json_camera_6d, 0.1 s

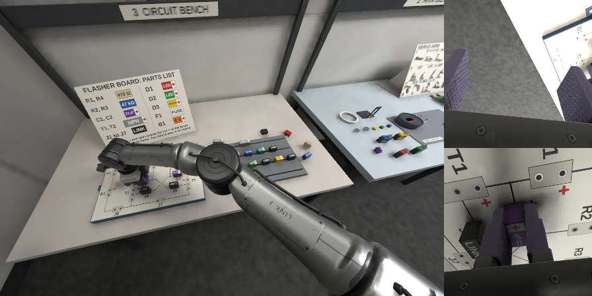R -315 124 585, 0 61 79, -21 -77 60, 17. L -564 130 272, 0 62 79, 43 -71 56, 94. Base. Head -25 52. Camera 558, 0 -62 -79
{"right": {"position": [-0.315, 0.124, 0.585], "rotation": [-0.977, 0.168, -0.128, -0.212, -0.772, 0.600], "gripper": 0.017}, "left": {"position": [-0.564, 0.130, 0.272], "rotation": [-0.905, -0.338, 0.260, 0.426, -0.712, 0.558], "gripper": 0.094}, "base": [0.000, 0.000, 0.000], "head": [-0.435, 0.906]}

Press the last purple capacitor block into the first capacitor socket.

{"right": {"position": [-0.315, 0.128, 0.591], "rotation": [-0.977, 0.168, -0.128, -0.212, -0.772, 0.599], "gripper": 0.000}, "left": {"position": [-0.564, 0.130, 0.272], "rotation": [-0.905, -0.338, 0.260, 0.426, -0.712, 0.558], "gripper": 0.094}, "base": [0.000, 0.000, 0.000], "head": [-0.435, 0.906]}
